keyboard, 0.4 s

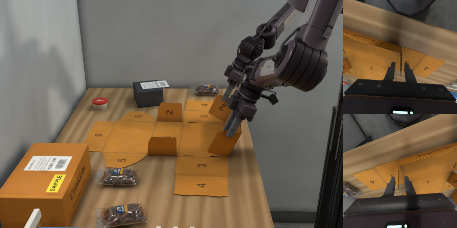R 196 613 1463, -40 92 3, -27 -8 -96, 25. L 174 613 1187, -39 92 3, 11 8 -99, 25. Base. Camera 1501, -1 42 91, 100 2 0

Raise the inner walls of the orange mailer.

R> a28 r24 w69 q4 l4 z66 L> a37 r23 s62 i4 e7 l5 z66
